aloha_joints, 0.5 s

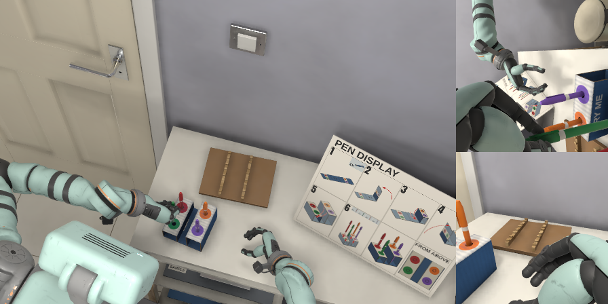R joints 11 55 -20 118 81 -47 50, 427 -178 89, -9 70 -71, 99 13 0, 27, tips 12 19 105, 18 59 105, 3 59 105. L joints 55 52 -56 135 57 -62 -5, 411 23 181, 68 -14 -72, 20 98 0, 1, tips 12 -28 104, 13 -47 106, 5 -37 56. Torso joints 231. Base. Camera -126 -296 1678, 44 15 -89, 38 -92 3
[0.968, 0.905, -0.978, 2.362, 0.993, -1.083, -0.088, 0.02, 0.012, -0.028, 0.104, 0.013, -0.047, 0.106, 0.005, -0.037, 0.056, 0.191, 0.957, -0.343, 2.065, 1.413, -0.816, 0.873, 0.34, 0.012, 0.019, 0.105, 0.018, 0.059, 0.105, 0.003, 0.059, 0.105, 0.231, 0.000, 0.000, 0.000]

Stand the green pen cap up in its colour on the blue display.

[0.951, 0.889, -0.988, 2.354, 0.964, -1.081, -0.091, 0.00, 0.012, -0.033, 0.103, 0.014, -0.040, 0.104, 0.005, -0.037, 0.057, 0.191, 0.957, -0.343, 2.065, 1.414, -0.815, 0.872, 0.34, 0.013, 0.019, 0.105, 0.018, 0.059, 0.106, 0.003, 0.059, 0.105, 0.231, 0.000, 0.000, 0.000]
